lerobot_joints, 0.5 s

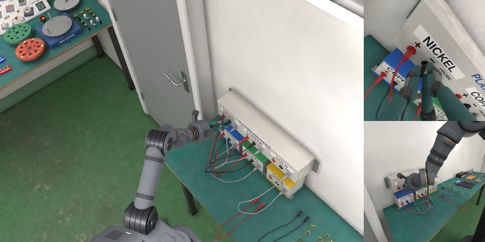R joints -11 66 60 92 65 -48 77, 448 -561 1011, -1 -88 -47, 0 -47 88, 15. Torso joints 845. Base. Camera -430 100 2564, 53 -27 -80, -60 -79 -14
{"j1.pos": -11.4, "j2.pos": 66.1, "j3.pos": 59.6, "j4.pos": 91.8, "j5.pos": 64.6, "j6.pos": -47.6, "j7.pos": 76.8, "grip.pos": 11, "t1.pos": 844.5, "forward.pos": 0.0, "left.pos": 0.0, "turn_left.pos": 0.0}

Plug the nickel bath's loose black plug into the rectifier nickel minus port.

{"j1.pos": -9.4, "j2.pos": 65.8, "j3.pos": 61.2, "j4.pos": 88.9, "j5.pos": 62.4, "j6.pos": -47.5, "j7.pos": 77.3, "grip.pos": 0, "t1.pos": 844.6, "forward.pos": 0.0, "left.pos": 0.0, "turn_left.pos": 0.0}
